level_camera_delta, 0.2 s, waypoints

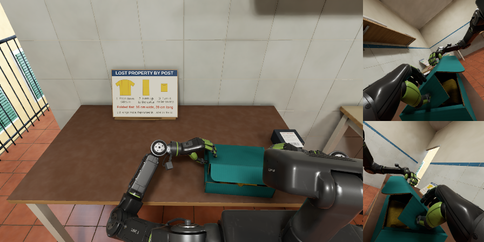R 371 635 562, -68 72 17, -65 -69 33, 33, tips 15 23 125, 21 71 125, 4 71 126, -13 72 122, -28 74 109. L 116 634 587, 70 71 2, -70 69 -18, 32, tips 15 -24 124, 21 -71 125, 4 -72 126, -12 -72 122, -28 -73 109. Base. Camera 1572, 0 60 80, 100 1 0

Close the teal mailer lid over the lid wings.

R500500500501498493495t500503500i500498499m500500500r500500500l500500500 L500500500502503506497t500498500i500502499m500500500r500500500l500500500 B500500500
